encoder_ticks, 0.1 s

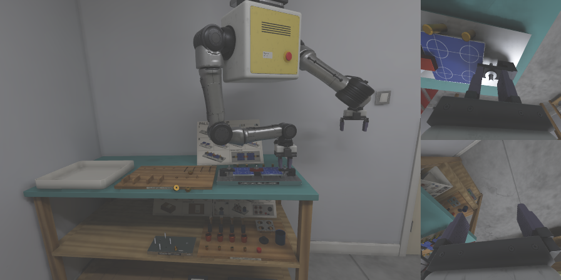R joints -54 0 72 113 51 -90 -11, -119 -560 1037, 1 0 -100, -76 -65 -1, 94. L joints 2 -1 -107 93 2 -93 74, -53 -112 895, 0 0 -100, -55 -83 0, 31. Torso joints 759. Base. Camera -714 638 1228, 87 -45 -20, -47 -88 -4
1435,2047,2869,3337,2624,1021,1918,94,2069,2040,829,3103,2070,990,2886,31,759,0,0,2048

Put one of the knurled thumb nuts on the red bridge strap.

1435,2046,2868,3337,2624,1021,1918,94,2080,2071,841,3181,2072,943,2903,31,759,0,0,2048
